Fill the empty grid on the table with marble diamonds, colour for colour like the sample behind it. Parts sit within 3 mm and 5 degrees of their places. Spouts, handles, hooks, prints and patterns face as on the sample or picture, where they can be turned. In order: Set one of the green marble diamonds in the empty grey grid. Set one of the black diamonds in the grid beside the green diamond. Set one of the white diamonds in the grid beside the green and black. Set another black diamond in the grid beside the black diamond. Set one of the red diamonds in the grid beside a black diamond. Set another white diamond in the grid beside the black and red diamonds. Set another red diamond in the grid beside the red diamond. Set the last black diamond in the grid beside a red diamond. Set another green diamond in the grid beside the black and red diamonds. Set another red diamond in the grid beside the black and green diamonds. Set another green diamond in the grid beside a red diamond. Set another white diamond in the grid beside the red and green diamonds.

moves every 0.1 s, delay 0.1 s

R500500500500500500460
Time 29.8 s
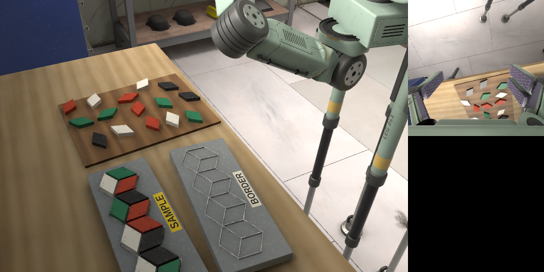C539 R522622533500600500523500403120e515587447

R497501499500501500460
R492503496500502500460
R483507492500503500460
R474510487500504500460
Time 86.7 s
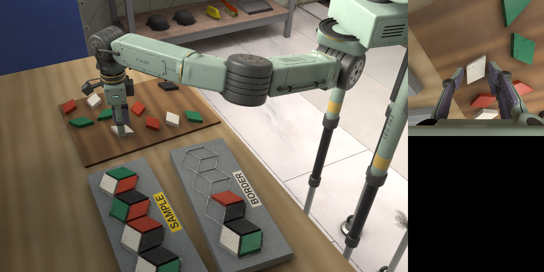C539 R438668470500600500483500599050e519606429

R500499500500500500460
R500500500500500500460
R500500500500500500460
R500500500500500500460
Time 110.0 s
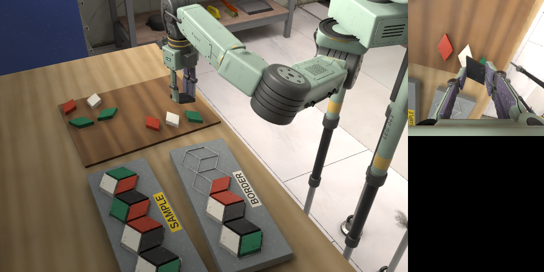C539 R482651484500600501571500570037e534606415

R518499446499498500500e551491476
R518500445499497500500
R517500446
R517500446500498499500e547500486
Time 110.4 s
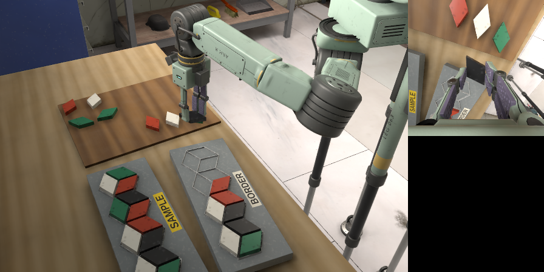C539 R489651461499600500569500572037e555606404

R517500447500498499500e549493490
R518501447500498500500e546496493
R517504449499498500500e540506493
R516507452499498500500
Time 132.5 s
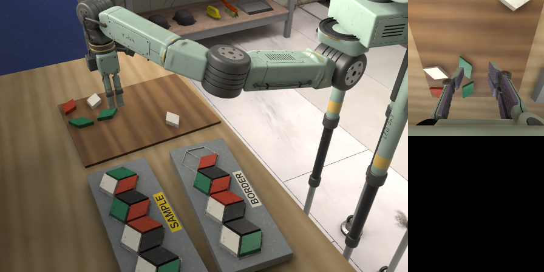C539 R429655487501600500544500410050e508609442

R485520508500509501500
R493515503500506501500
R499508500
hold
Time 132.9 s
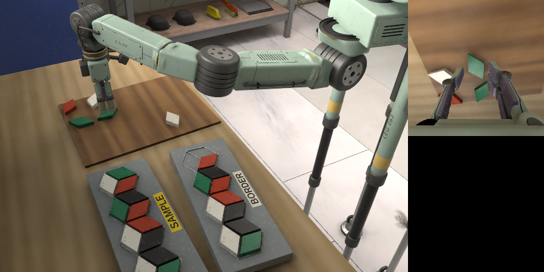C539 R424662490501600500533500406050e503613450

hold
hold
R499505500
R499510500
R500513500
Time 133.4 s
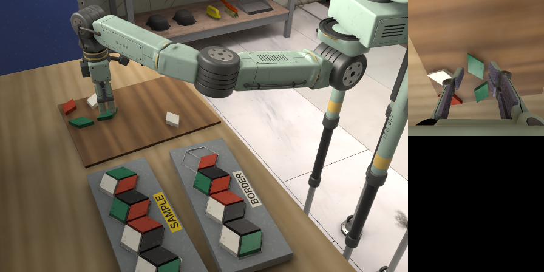C539 R424662490500600500533500406050e504614449

R500512500
R500509500
R500506500
R500503500
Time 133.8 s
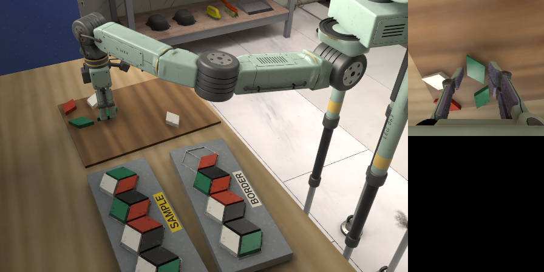C539 R424667490500600500533500406050e503616449

hold
hold
R500500500500500500460
R500500500500500500460
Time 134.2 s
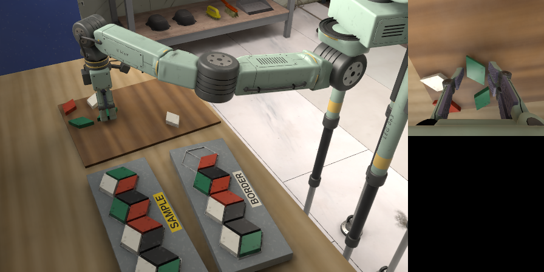C539 R424668490500600500533500406050e503617449

R500500500500500500460
R500500500500500500460
R500500500500500500490
R500500500500500500490
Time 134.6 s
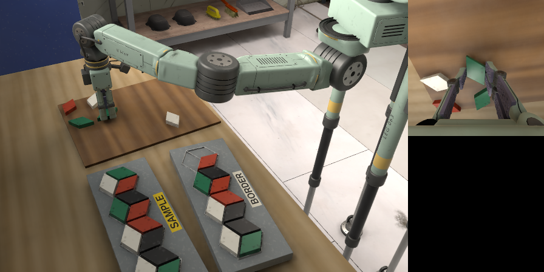C539 R424668490500600500533500406038e503617449

R500500500500500500490
hold
hold
hold
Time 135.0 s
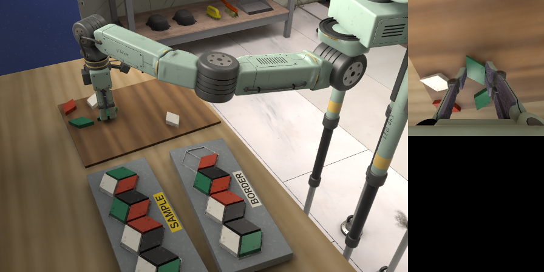C539 R424668490500600500533500406037e503617448

R500496501
R500492500
R501485500500497500500
R503480498500494500500
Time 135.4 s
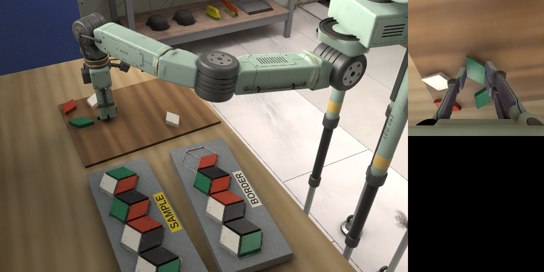C539 R424667490500600500533500406037e503616449

R507477495500489500500
R512476491500484500500
R518479487500481500500
R523483485500480500500
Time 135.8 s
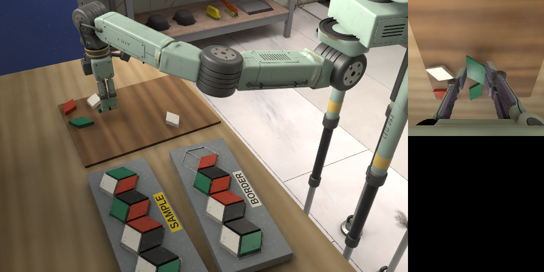C539 R426658489500600500547500412037e505611446

R525488483500479499500
R526491482500479499500
R526495482500480499500
R527496481500480499500
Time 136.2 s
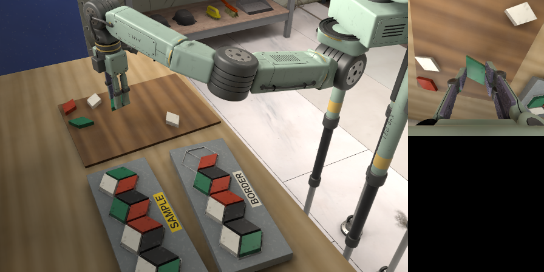C539 R436652482499600500570500429037e513607436

R527498481500479499500
R527498481500479500500
R527499482500480500500
R527499482501480499500
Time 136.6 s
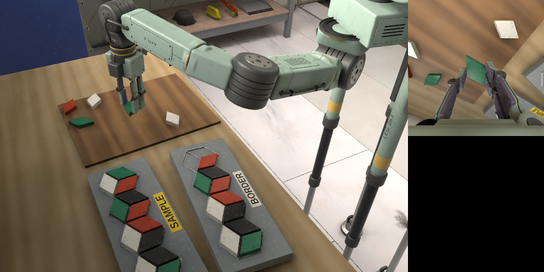C539 R447651474499600499588500452037e522605425

R526500482501480499500
R526500482500480499500
R526500482500480499500
R527500481500479500500
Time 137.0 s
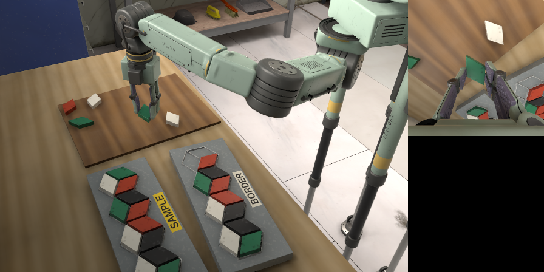C539 R458651467500600500598500479037e532604417

R527500481500479500500
R527500482500480499500
R527500482500480499500
R526500482500480499500
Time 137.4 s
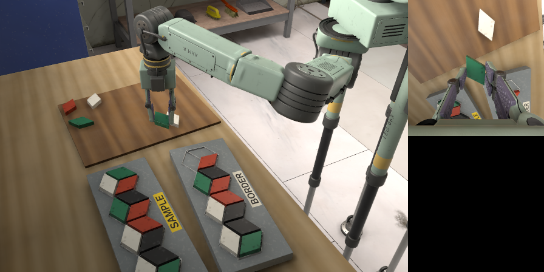C539 R470651459499600500600501509037e545602410

R526501482500480500500
R526502482500480500500
R527503481500480500500
R526504482500480499500
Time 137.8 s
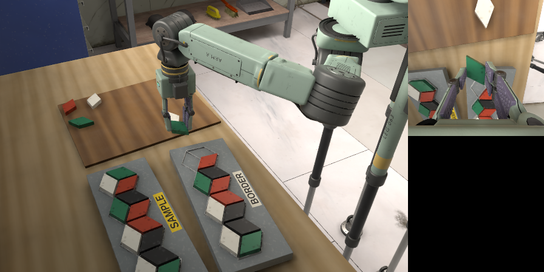C539 R481652452499600500593501537037e558600404

R525506483500480499500
R523507485500480499500
R519510487500481500500
R514512490500483500500
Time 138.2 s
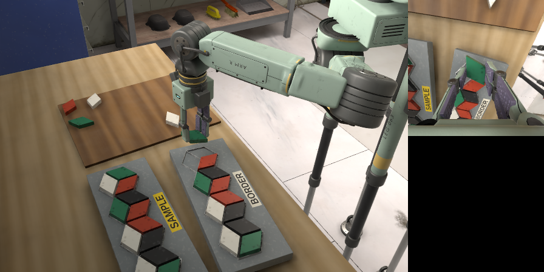C539 R491654445500600500578500562037e570599402

R508511494500488500500
R503508498500492500500
hold
R500501500
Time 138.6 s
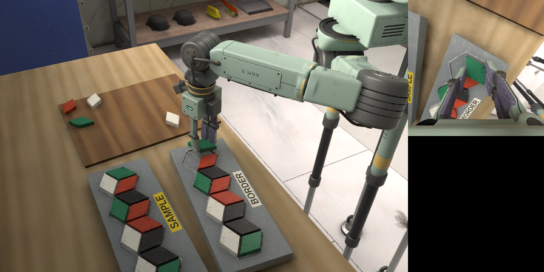C539 R495658442500600500565500576037e575600401

hold
hold
R500503500
R500506500
R500509500
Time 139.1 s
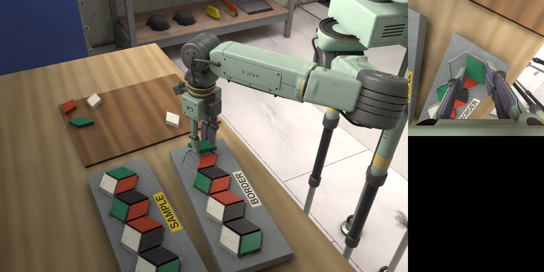C539 R495659442500600500565500576037e575600401

R500508500
R500506500
R500505500
hold
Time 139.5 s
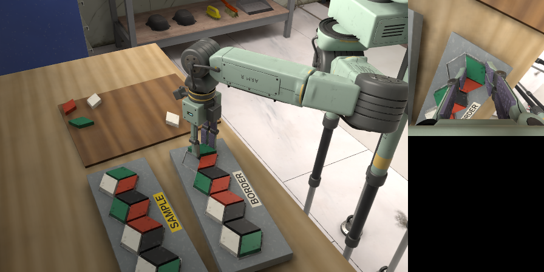C539 R495662442500600500565500576037e575601400

R500502500
hold
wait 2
R500501500500500500513
hold
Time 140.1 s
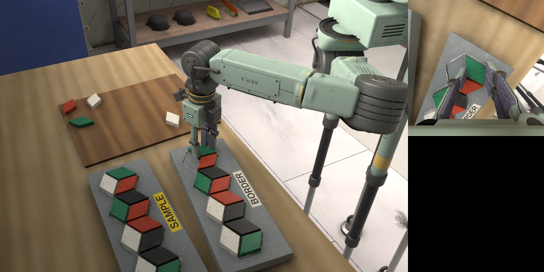C539 R495663442500600500565500576037e575602400

hold
hold
hold
hold
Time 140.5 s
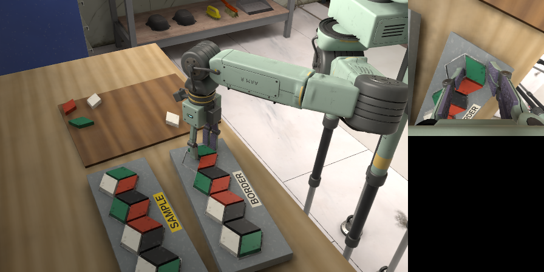C539 R495664442500600500565500576050e575602400

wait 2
R500493500
R499486501
R491479507500502500500
R481476515500503500500
R470479524500503500500
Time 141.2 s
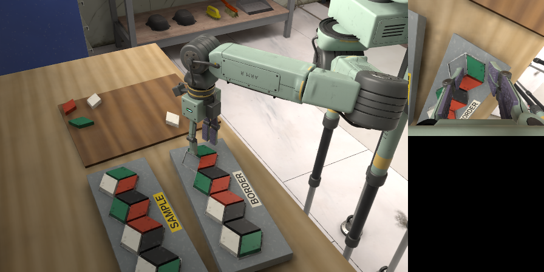C539 R494659443500600500566500575050e574600401

R461485530500503500500
R456492535500503500500
R454496536500503500500
R453498537500503500500
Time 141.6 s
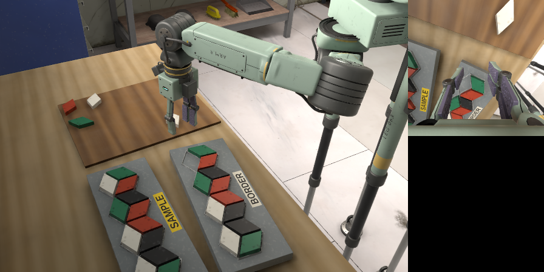C539 R479652455500600500569500573050e556596407

R452499537500503501500
R453500537500503501500
R453501537500504501500
R453501536500504501500
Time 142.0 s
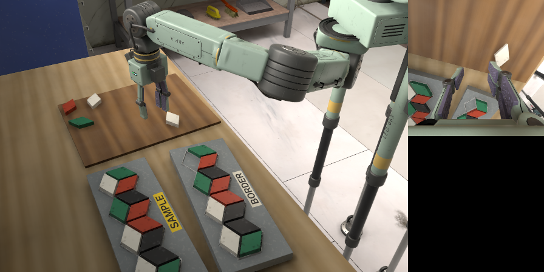C539 R460651470501600500572500570050e534596419

R452501536500503501500
R453501536500503501500
R452501537500503501500
R452502537500503501500
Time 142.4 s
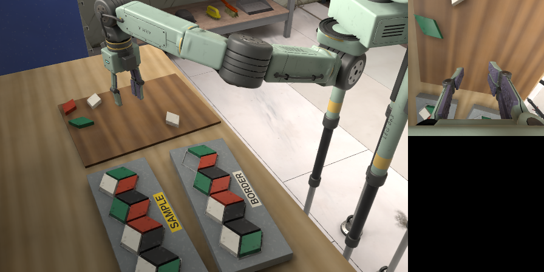C539 R440651485501600500575499566050e516599436

R453504535500503501500
R455508533500503502500
R458513531500503502500
R467519525499503501500
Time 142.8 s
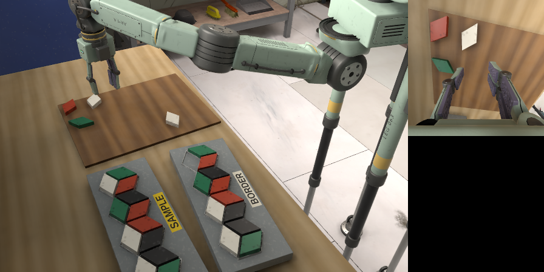C539 R421652500501600501578499563050e502604461

R474522519499503501500
R484520510
R492515503
R497509499500501501500
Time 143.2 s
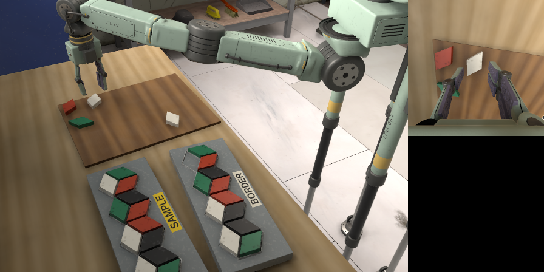C539 R411660508501600500580499560050e496611484

hold
hold
hold
R500504499
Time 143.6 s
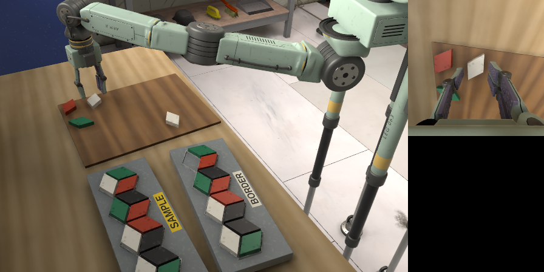C539 R410662508500600500581500559050e496612483

R500509499
R500512500
R500512500
R500509500
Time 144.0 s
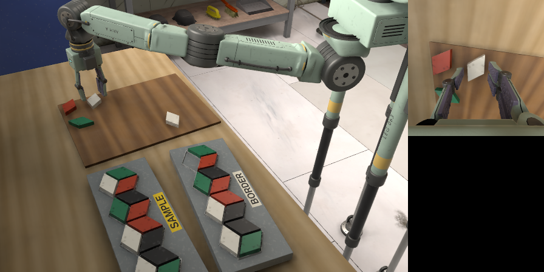C539 R410665508500600500581500559050e496614482

R500506500
R500503500
hold
hold
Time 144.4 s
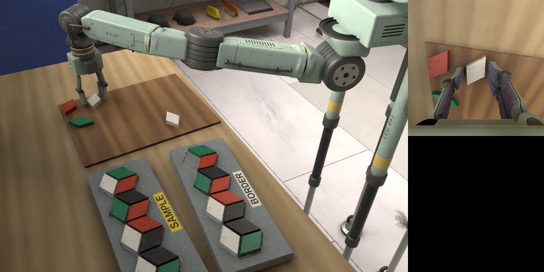C539 R410668508500600500581500559050e496615481

R499500500500501500460
R499500500500501500460
R500500500500500500460
R500500500500500500460
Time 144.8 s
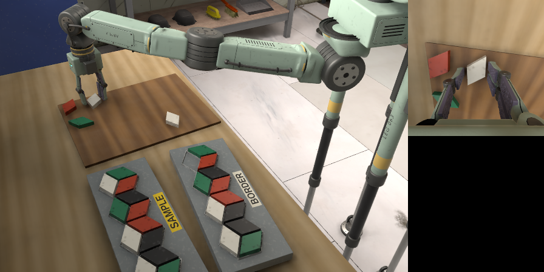C539 R410668508500600500581500559046e496615481

R500499500500500500462
hold
hold
R500500500
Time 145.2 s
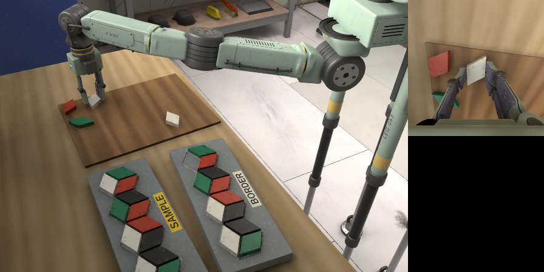C539 R410668508500600500581500559037e496615481

hold
hold
R500494500
R501486499500499500500
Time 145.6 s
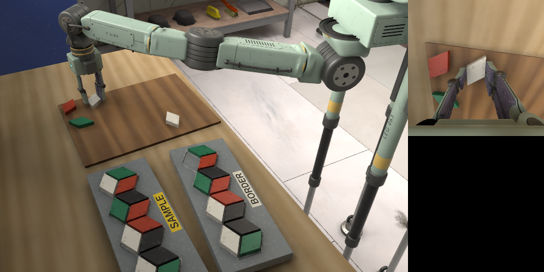C539 R410668508500600500581500559037e496615481

R505475496500498499500
R512469489501497499500
R522469478501497499500
R533475467502497498500
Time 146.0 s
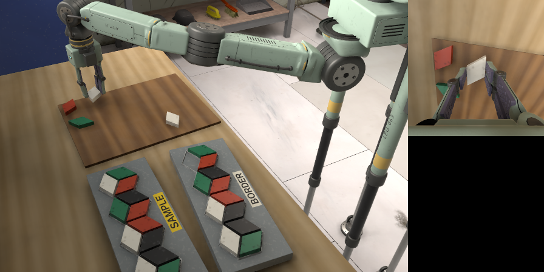C539 R412659506501600500580499561037e497610479

R539484462502497497500
R543490459502496497500
R544496458501496497500
R545498457501497498500
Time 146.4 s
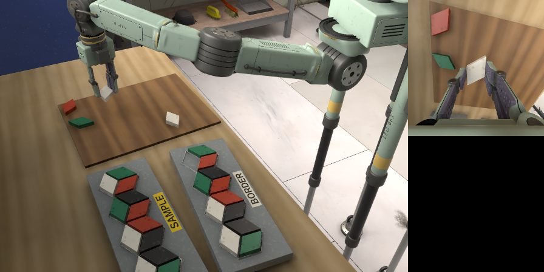C539 R427652492502600502577497564037e506603451

R544500458502497497500
R544501458502497497500
R543500458502497497500
R543500457501496498500
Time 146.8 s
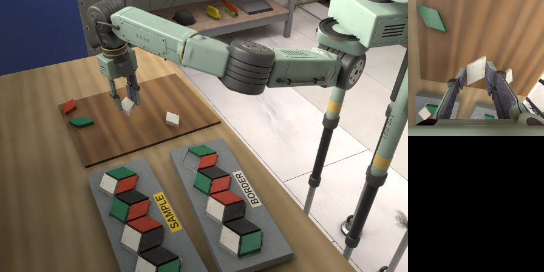C539 R445651475504600504574494567037e521600429

R544500458501496498500
R544500458502497498500
R544500457502497497500
R544501457502497497500
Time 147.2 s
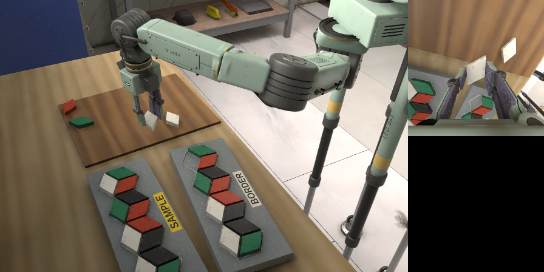C539 R462651458505600506570492571037e539599413

R542504460501497498500
R539506462501497498500
R533509468501497498500
R526512474502497498500
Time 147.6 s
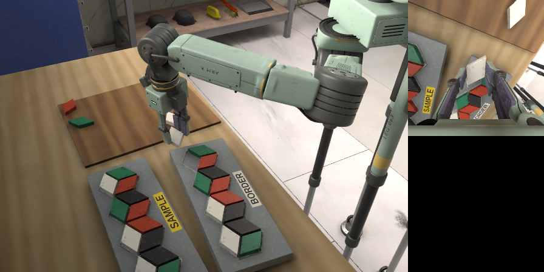C539 R480652441507599508567489574037e559601404

R517512484
R509511492
R503507497
R500503499500499500500
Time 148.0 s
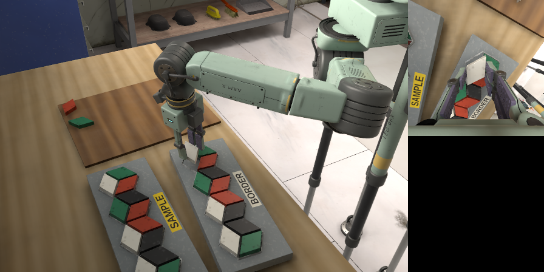C539 R487657434509599511565486575037e568604400

R500500500500499500500
hold
R500500500
R499502500
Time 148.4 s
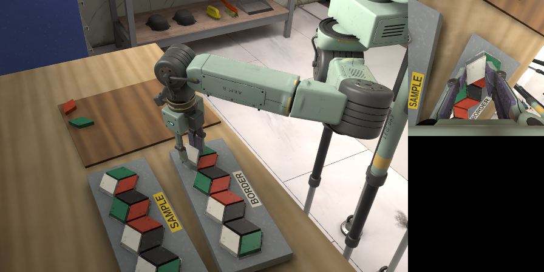C539 R488658433509599510564486576037e568604400

R499506500
R500508500
R500508500
R500506500
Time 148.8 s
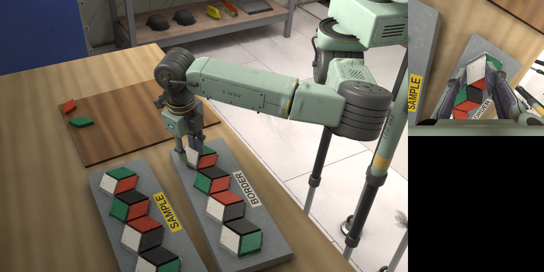C539 R487660433509599510564486576037e568605400

R500505500
R500503500
R500502500
hold
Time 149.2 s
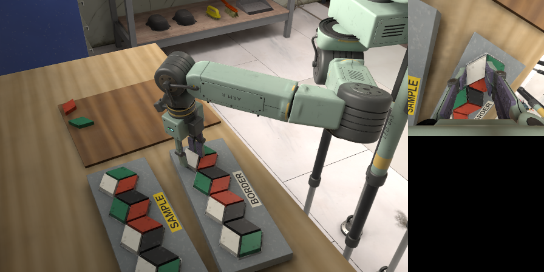C539 R487662433509599510564486576037e568606400

hold
R500500500
hold
R500500500500500499513
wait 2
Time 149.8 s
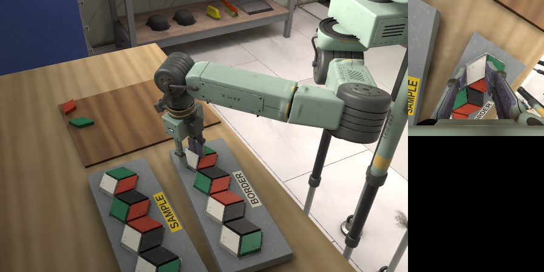C539 R487662433509599511564486576039e568606400

hold
hold
hold
R500494500
R500488500500500501540
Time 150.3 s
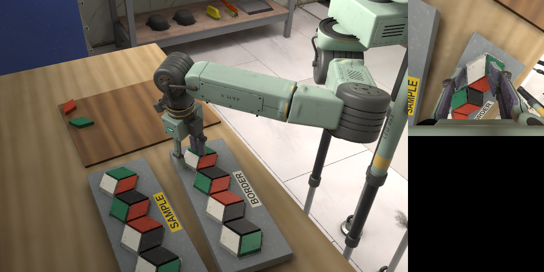C539 R487662433510599510564486576050e568606400

R502479501500500501540
R504473501500500500540
R508467503499500500540
R512467505498500501540
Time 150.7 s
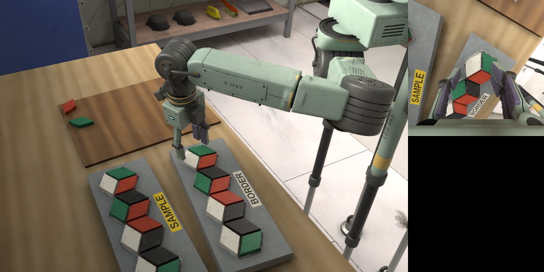C539 R488653434509599510564486576065e569603401

R519469508497500502540
R524473510497500503500
R529480512497500503500
R532486513497500503500
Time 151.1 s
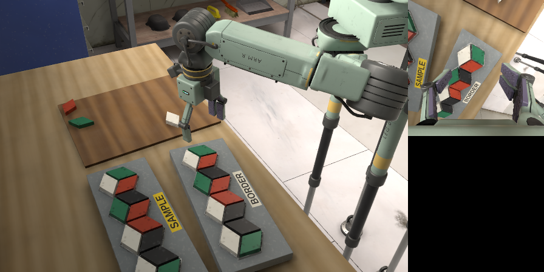C539 R497641437505600506564492576100e576596402

R533491514496500503500
R530495513497500502500
R524498510498500501500
R516500506499500501500e515497503
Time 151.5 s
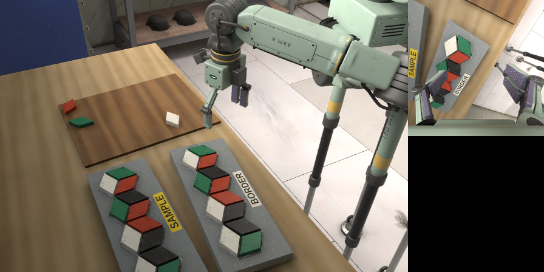C539 R510637443501600501565499576109e588592403

R508500503
hold
hold
hold
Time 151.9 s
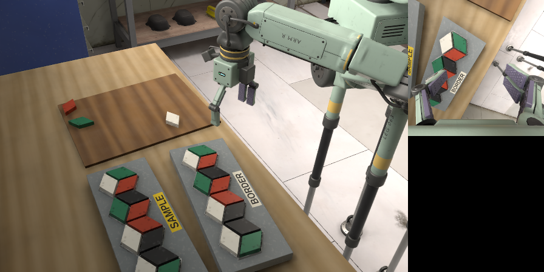C539 R513637444500600500564500576109e592592404

hold
hold
hold
hold
